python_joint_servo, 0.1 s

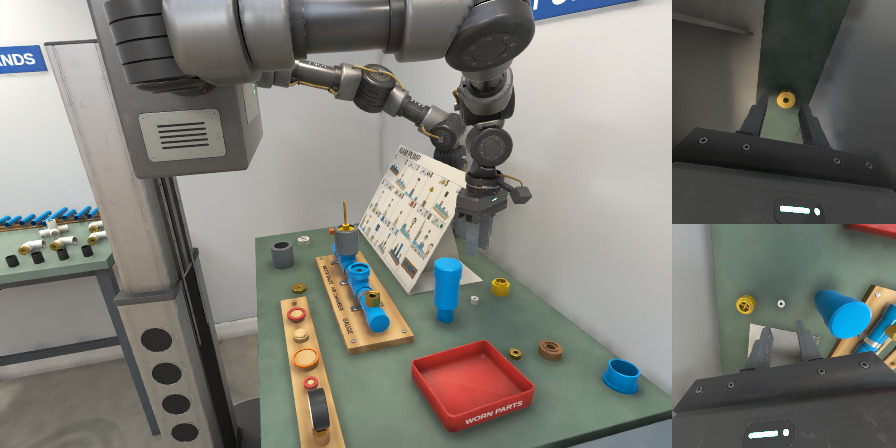R joints 93 8 -123 80 -58 9 41, 561 -115 141, -1 0 -100, -84 -54 0, 33. L joints 78 9 -125 43 -55 17 49, 637 231 39, 0 0 -100, 100 10 0, 44. Torso joints 851. Base. Camera 216 -767 491, 8 92 -38, 99 -11 -6
right.servo_j([1.631, 0.144, -2.146, 1.405, -1.018, 0.153, 0.717])
right.gripper.move(0.033)
left.servo_j([1.363, 0.156, -2.184, 0.747, -0.959, 0.302, 0.850])
left.gripper.move(0.044)
torso.move(0.851)
base.move(0.000, 0.000, 0.000)

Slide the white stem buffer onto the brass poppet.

right.servo_j([1.540, 0.106, -2.181, 1.292, -0.967, 0.127, 0.641])
left.servo_j([1.363, 0.157, -2.183, 0.750, -0.959, 0.300, 0.850])
base.move(0.000, 0.000, 0.001)
